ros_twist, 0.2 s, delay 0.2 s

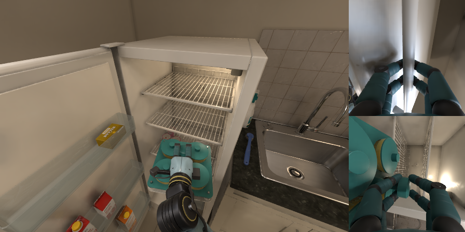R 475 -31 734, 97 -12 -20, 20 2 98, 11, tips 19 -16 131, 19 11 130, -19 11 129, -19 -19 132. L 285 494 631, 63 -78 0, 78 63 0, 0, tips 19 6 130, 19 -3 131, -19 -2 130, -19 7 129. Base. Head 0 34. Camera 142 3 1112, 82 0 -57, 0 -100 0

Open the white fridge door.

right_twist: {linear: {x: 0.000, y: 0.000, z: 0.000}, angular: {x: 0.00, y: 0.00, z: 0.00}}
right_gripper: {position: 0.000}
right_thumb: {thumb_x: 0.000, thumb_y: 0.000, thumb_z: 0.000}
right_index: {index_x: 0.000, index_y: 0.000, index_z: 0.000}
right_middle: {middle_x: 0.000, middle_y: 0.000, middle_z: 0.000}
right_ring: {ring_x: 0.000, ring_y: 0.000, ring_z: 0.000}
left_twist: {linear: {x: -0.023, y: -0.010, z: 0.002}, angular: {x: 0.00, y: 0.01, z: -0.07}}
left_gripper: {position: 0.000}
left_thumb: {thumb_x: 0.000, thumb_y: 0.000, thumb_z: 0.000}
left_index: {index_x: 0.000, index_y: 0.000, index_z: 0.000}
left_middle: {middle_x: 0.000, middle_y: 0.000, middle_z: 0.000}
left_ring: {ring_x: 0.000, ring_y: 0.000, ring_z: 0.000}
cmd_vel: {linear: {x: 0.061, y: -0.008}, angular: {z: 0.07}}
head: {pan: 0.00, tilt: 0.00}
